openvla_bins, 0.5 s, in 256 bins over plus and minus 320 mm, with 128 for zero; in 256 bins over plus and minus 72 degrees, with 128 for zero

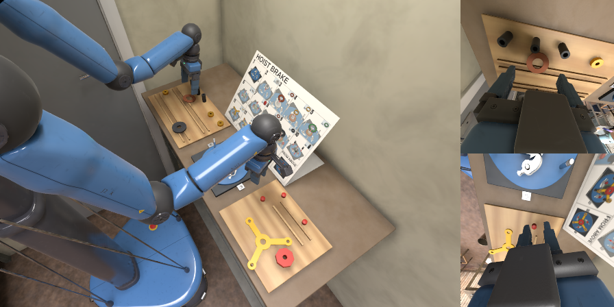R 90 71 798, 0 59 81, 61 -64 47, 28. L -179 -299 1103, -15 66 73, 52 69 -51, 87. Base. Camera 790, -1 -60 -80

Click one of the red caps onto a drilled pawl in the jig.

135 149 134 129 141 145 75 128 128 128 128 128 128 236 128 128 128
